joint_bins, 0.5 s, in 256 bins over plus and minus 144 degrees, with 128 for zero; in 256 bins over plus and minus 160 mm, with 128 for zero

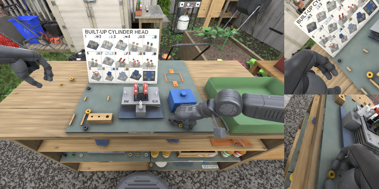R joints 105 66 -122 127 90 -35 -14, 326 -173 10, 0 -1 -100, 34 94 -1, 13, tips 17 27 107, 18 67 108, 6 43 75, -10 40 67, -22 39 59. L joints 134 82 -104 121 94 -78 25, 370 332 243, 0 0 -100, -97 26 0, 20, tips 15 -29 125, 24 -64 125, 6 -65 125, -10 -40 66, -21 -39 60. Torso joints 273. Base. Head 0 45. Camera 70 -1 496, 68 0 -73, 0 -100 0

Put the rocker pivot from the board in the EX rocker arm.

128 128 128 128 128 128 128 16 128 132 127 128 123 128 128 128 128 128 128 128 128 128 128 128 128 128 128 128 128 128 55 128 128 128 128 128 128 128 128 128 128 128 128 128 128 128 128 128 128 128 128 128
